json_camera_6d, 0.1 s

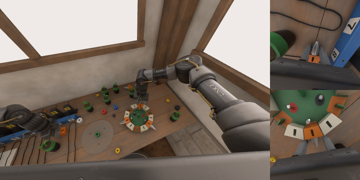R 47 110 754, 0 64 77, -99 -12 10, 50. L -532 298 629, 0 64 77, -40 -70 59, 29. Base. Head -3 50. Camera 1520, 0 -64 -77
{"right": {"position": [0.047, 0.110, 0.754], "rotation": [-0.158, 0.760, -0.631, -0.987, -0.121, 0.101], "gripper": 0.050}, "left": {"position": [-0.532, 0.298, 0.629], "rotation": [-0.915, 0.312, -0.258, -0.405, -0.699, 0.589], "gripper": 0.029}, "base": [0.000, 0.000, 0.000], "head": [-0.047, 0.874]}

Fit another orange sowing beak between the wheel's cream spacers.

{"right": {"position": [0.047, 0.107, 0.750], "rotation": [-0.158, 0.760, -0.631, -0.987, -0.121, 0.101], "gripper": 0.050}, "left": {"position": [-0.532, 0.295, 0.626], "rotation": [-0.915, 0.312, -0.258, -0.404, -0.699, 0.589], "gripper": 0.027}, "base": [0.000, 0.000, 0.000], "head": [-0.046, 0.873]}
